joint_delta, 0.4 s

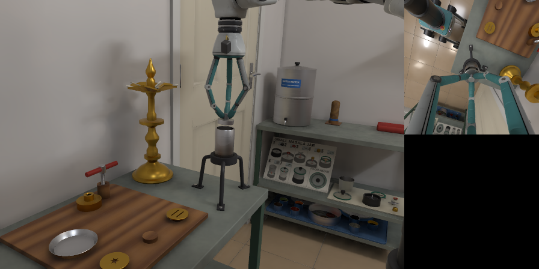R joints 118 53 -112 129 101 -80 78, 472 -194 233, 0 0 -100, 99 -11 0, 11, tips 0 -12 199, 10 5 200, -11 6 199. Torso joints 356. Camera 78 528 400, 52 -81 -27, -84 -55 2

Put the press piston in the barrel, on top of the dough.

R480472487472504498495489t500508498i489494496m511494496
